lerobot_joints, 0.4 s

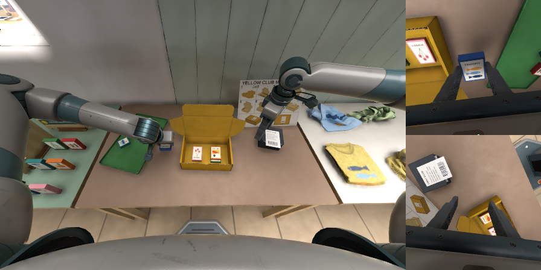R joints 91 52 -93 122 89 -88 22, 509 -254 1070, 0 0 -100, -75 67 0, 72. L joints 88 40 -119 130 43 -73 104, 533 189 943, 41 2 -91, -2 100 1, 55. Torso joints 829. Base. Head 0 53. Camera 131 0 1546, 60 0 -80, 0 -100 0
{"right_j1.pos": 90.7, "right_j2.pos": 52.3, "right_j3.pos": -93.2, "right_j4.pos": 122.0, "right_j5.pos": 88.9, "right_j6.pos": -87.5, "right_j7.pos": 21.5, "right_grip.pos": 56, "left_j1.pos": 88.0, "left_j2.pos": 40.2, "left_j3.pos": -119.1, "left_j4.pos": 129.8, "left_j5.pos": 42.8, "left_j6.pos": -73.0, "left_j7.pos": 104.0, "left_grip.pos": 43, "t1.pos": 829.4, "forward.pos": 0.0, "left.pos": 0.0, "turn_left.pos": 0.0, "pan.pos": 0.1, "tilt.pos": 52.8}

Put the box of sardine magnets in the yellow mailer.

{"right_j1.pos": 90.7, "right_j2.pos": 52.3, "right_j3.pos": -93.2, "right_j4.pos": 122.0, "right_j5.pos": 88.9, "right_j6.pos": -87.5, "right_j7.pos": 21.6, "right_grip.pos": 56, "left_j1.pos": 84.3, "left_j2.pos": 21.8, "left_j3.pos": -115.2, "left_j4.pos": 122.9, "left_j5.pos": 45.7, "left_j6.pos": -77.9, "left_j7.pos": 110.7, "left_grip.pos": 35, "t1.pos": 829.6, "forward.pos": 0.0, "left.pos": 0.0, "turn_left.pos": 0.0, "pan.pos": 0.2, "tilt.pos": 52.8}
